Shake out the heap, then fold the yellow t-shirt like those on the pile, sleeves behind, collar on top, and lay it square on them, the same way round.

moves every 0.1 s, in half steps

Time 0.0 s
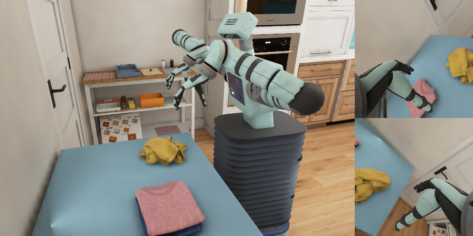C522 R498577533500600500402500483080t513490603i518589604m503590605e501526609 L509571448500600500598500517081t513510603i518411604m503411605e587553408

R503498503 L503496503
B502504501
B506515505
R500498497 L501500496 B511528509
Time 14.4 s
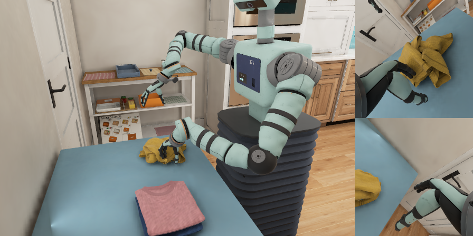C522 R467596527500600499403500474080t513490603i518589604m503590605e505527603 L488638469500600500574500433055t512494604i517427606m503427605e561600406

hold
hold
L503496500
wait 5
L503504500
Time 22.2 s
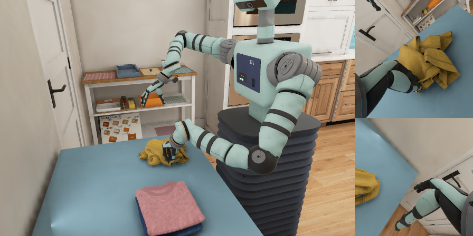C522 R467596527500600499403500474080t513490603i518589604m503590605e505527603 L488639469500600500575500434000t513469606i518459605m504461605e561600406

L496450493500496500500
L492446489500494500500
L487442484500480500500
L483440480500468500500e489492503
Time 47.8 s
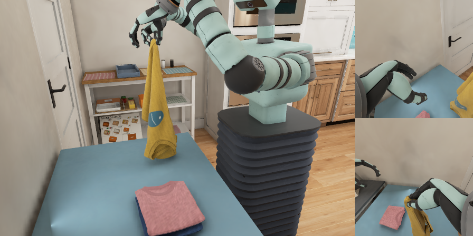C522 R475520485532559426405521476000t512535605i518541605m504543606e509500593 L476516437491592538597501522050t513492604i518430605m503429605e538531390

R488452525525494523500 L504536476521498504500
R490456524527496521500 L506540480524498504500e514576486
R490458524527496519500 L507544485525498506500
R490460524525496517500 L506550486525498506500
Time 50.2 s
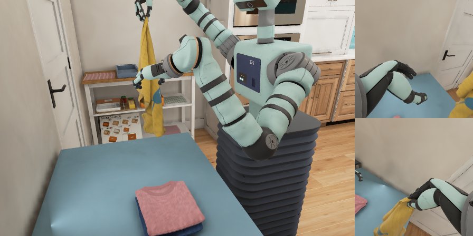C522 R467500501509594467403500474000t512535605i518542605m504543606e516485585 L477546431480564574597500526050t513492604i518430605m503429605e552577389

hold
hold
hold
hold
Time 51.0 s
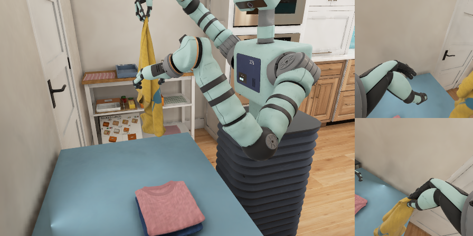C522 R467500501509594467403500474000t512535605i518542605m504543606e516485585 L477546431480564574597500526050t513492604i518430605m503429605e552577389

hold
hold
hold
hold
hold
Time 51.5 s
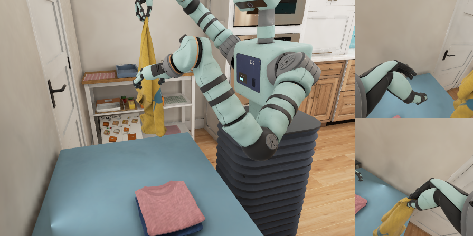C522 R467500501509594467403500474000t512535605i518542605m504543606e516485585 L477546431480564574597500526050t513492604i518430605m503429605e552577389

R509504497500494500500 L493510504504508501500
R514510494500488500500 L484524507507516501500
R516512493500484500500 L480530508508518500500
R517512492500484500500 L479532510511520500500e486524534
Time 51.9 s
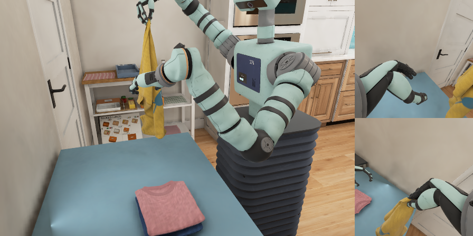C522 R470503499512594468406500465000t511535605i518542605m504543606e515487586 L473552432489560579599499515050t513492604i518430605m503429605e550580393

R518514490500482500500 L476536513511522500500
R520516489500480500500 L474540517511524503500
R521520487500478500500 L474542520513526502500
R521522487499476499500 L474542522514530500500
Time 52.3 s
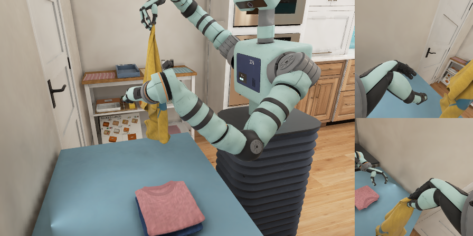C522 R474508496516594470413500451000t511535605i518541605m504543606e513489587 L467561436505551586600499494050t513492604i518430605m503429605e547584400

R520522486499474499500 L476544527514530500500
R520522483500474500500 L477544528513530499500
R520522483500474500500 L477540531511532497500
R519522485500476500500 L480538534511530497500
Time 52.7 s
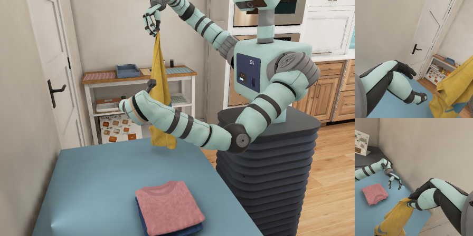C522 R477513493522594474423500436000t511535605i518541605m504543606e510493587 L463570442525543587596499472050t513492604i518430605m503429605e540582408

R517520486500478500500 L483534534510528496500
R517518486500480500500 L486530534510526496500
R516516487500480500500e489508491 L488526534509524497500
R514514489500482500500e492506491 L488522531506520497500
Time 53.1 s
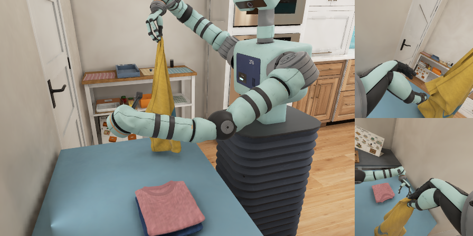C522 R480518490526594478435500424000t511535605i518541605m504543606e508495586 L459578450546534582587500451050t513492604i518430605m503429605e531575415

R511512489499486499500 L491520528506518497500
R510510490499488499500 L496516527506516497500
R507504496500492500500 L500506517501510499500
hold
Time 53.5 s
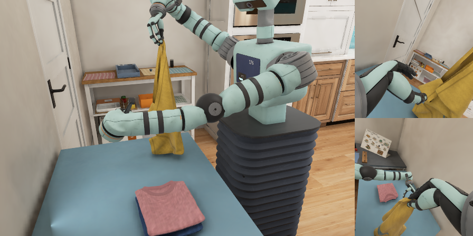C522 R482520488528594480441500419000t511535605i518541605m504543606e506496584 L457581455555531578582500442050t513492604i518430605m503429605e524563421

hold
hold
hold
hold
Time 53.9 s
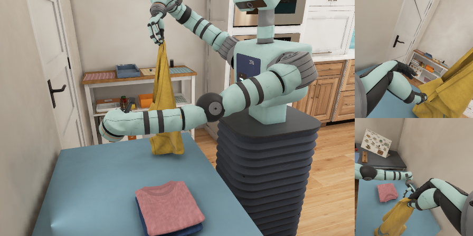C522 R482520488528594480441500419000t511535605i518541605m504543606e506496584 L458581454554531578582500443050t513492604i518430605m503429605e523563421

L508496500
hold
hold
hold
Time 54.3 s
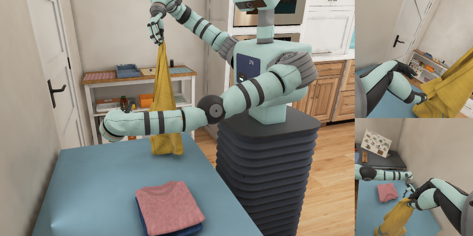C522 R482520488528594480441500419000t511535605i518541605m504543606e506496584 L458581454554531578582500443050t513492604i518430605m503429605e524564421

hold
hold
hold
hold
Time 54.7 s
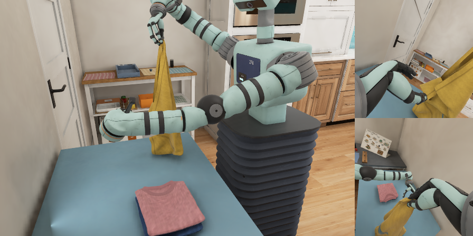C522 R482520488528594480441500419000t511535605i518541605m504543606e506496584 L458581454554531578582500443050t513492604i518430605m503429605e524564421

hold
hold
hold
hold
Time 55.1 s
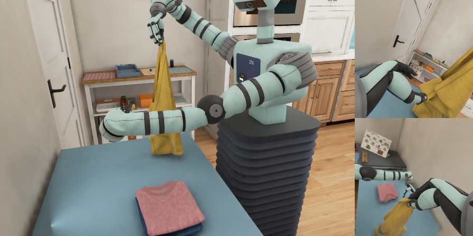C522 R482520488528594480441500419000t511535605i518541605m504543606e506496584 L458581454554531578582500443050t513492604i518430605m503429605e524564421

hold
hold
hold
hold
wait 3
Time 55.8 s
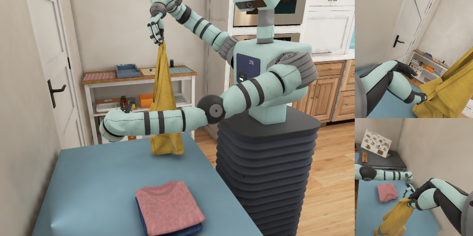C522 R482520488528594480441500419000t511535605i518541605m504543606e506496584 L458581454554531578582500443050t513492604i518430605m503429605e524564421

R509498494500496500500 L514496503499506504500
R517498489 L524496507494514508500
R521498487500494500500 L528498509491518511500
R526496486500494500500 L530496510490520513500
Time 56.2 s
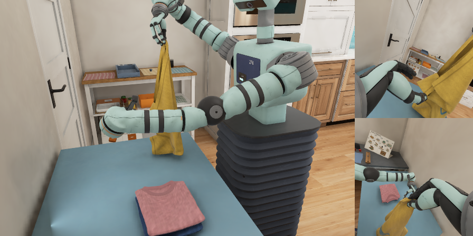C522 R485520486529594481444500417000t511535605i518541605m504543606e506496583 L462581455560539570575503434050t513492604i518430605m503429605e524565421

R526496483500494500500 L534496512489524514500
R527496482500492500500 L537496512486526517500
R531498480500492500500 L538494513487528518500
R533498479500492500500 L539494515487528518500
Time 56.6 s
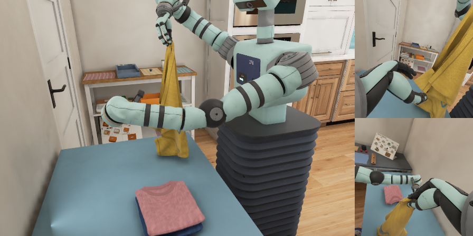C522 R491521482530594483449500414000t511535605i518541605m504543606e505495581 L469581458566553553560504420050t513492604i518430605m503429605e525568422

R531496480500492500500 L538496513486528517500
R530496482500492500500 L537496512487526515500
R527498485500492500500 L534496512489524514500
R524496485499492501500 L530498510490522513500
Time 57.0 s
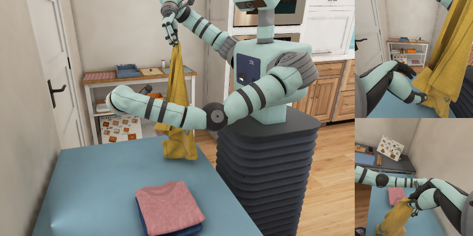C522 R496520478530594485454500411000t511535605i518541605m504543606e504494578 L477582460567566534543502410050t513492604i518430605m503429605e527570422

R521496487499494501500 L525496509491518511500e502492490
R518498490500496500500 L523496509493516510500e502490484
R513498493 L516496504497510506500
L507498501
